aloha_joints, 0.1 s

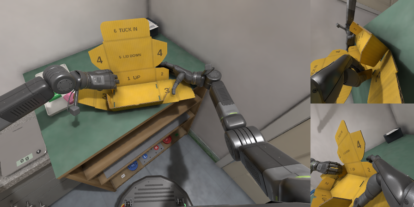R joints 41 13 -15 53 103 -70 -17, 563 -64 880, -34 90 -26, 90 39 19, 96, tips 15 -36 106, 21 130 107, 4 130 108, -13 131 104, -31 125 83. L joints 54 55 -61 107 70 -40 -53, 527 169 889, 62 4 -79, -8 100 -1, 0, tips 15 -40 124, 22 -53 125, 4 -53 126, -13 -52 121, -27 -50 109. Torso joints 283. Base. Head -2 52. Camera 89 -15 1364, 58 -1 -82, -4 -100 -1
[0.946, 0.962, -1.070, 1.870, 1.213, -0.700, -0.917, 0.00, 0.015, -0.040, 0.124, 0.022, -0.053, 0.125, 0.004, -0.053, 0.126, -0.013, -0.052, 0.121, -0.027, -0.050, 0.109, 0.712, 0.220, -0.260, 0.932, 1.804, -1.225, -0.301, 1.00, 0.015, -0.036, 0.106, 0.021, 0.130, 0.107, 0.004, 0.130, 0.108, -0.013, 0.131, 0.104, -0.031, 0.125, 0.083, 0.283, 0.000, 0.000, 0.000, -0.036, 0.909]

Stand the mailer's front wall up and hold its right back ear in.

[0.945, 0.958, -1.074, 1.857, 1.219, -0.703, -0.923, 0.00, 0.020, -0.053, 0.119, 0.021, -0.045, 0.122, 0.004, -0.051, 0.125, -0.012, -0.050, 0.121, -0.027, -0.050, 0.109, 0.703, 0.201, -0.278, 0.952, 1.787, -1.219, -0.292, 1.00, 0.015, -0.036, 0.106, 0.021, 0.129, 0.107, 0.004, 0.130, 0.108, -0.013, 0.131, 0.105, -0.031, 0.126, 0.083, 0.283, 0.000, 0.000, 0.000, -0.036, 0.909]
